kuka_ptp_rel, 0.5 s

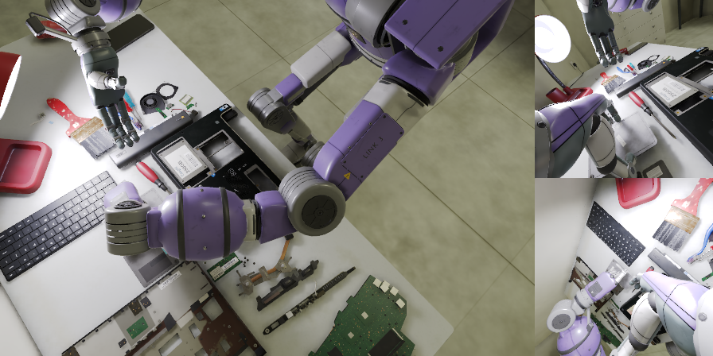R joints 73 50 -22 110 98 -73 115, 550 -107 205, 0 100 0, 26 0 -97, 96, tips 15 -34 109, 21 126 110, 4 127 112, -13 126 109. L joints 99 10 -48 59 76 -81 -57, 613 -18 28, -13 2 -99, 2 100 2, 40, tips 16 -10 114, 14 -86 114, 7 -44 64, -10 -42 57. Torso joints 102. Base. Camera 655 340 788, -35 -30 -89, -76 65 8

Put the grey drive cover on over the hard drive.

R: PTP_REL {A1 0.33, A2 -1.25, A3 -1.37, A4 1.27, A5 -2.62, A6 1.43, A7 2.70}
R: SET_thumb({thumb_x 0.2, thumb_y 4.1, thumb_z 3.1})
R: SET_index({index_x 0.0, index_y -3.9, index_z 2.9})
R: SET_middle({middle_x 0.0, middle_y -4.0, middle_z 2.9})
R: SET_ring({ring_x 0.0, ring_y -2.4, ring_z 1.5})
L: PTP_REL {A1 -2.62, A2 3.33, A3 8.22, A4 4.64, A5 8.08, A6 -2.08, A7 8.16}
L: GRIP(24.9)
L: SET_thumb({thumb_x -0.6, thumb_y -0.4, thumb_z -0.9})
L: SET_index({index_x 1.0, index_y -0.1, index_z 0.4})
